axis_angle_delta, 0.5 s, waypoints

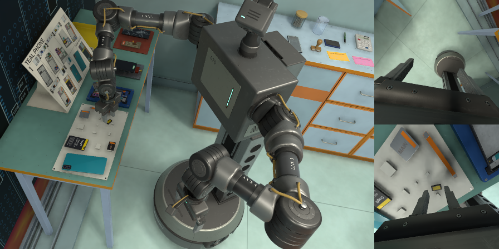R 459 -274 841, 0 0 -100, -87 -49 0, 38. L 408 335 1039, 0 0 -100, 0 -100 0, 110. Base. Camera 738 650 2011, -39 -50 -77, -88 46 15

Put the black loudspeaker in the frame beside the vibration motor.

right position: 0.0 0.0 -2.2; rotation: 0.13 -0.36 -0.92 0.1
left position: 0.0 0.0 0.0
base: 0.0 0.0 0.0
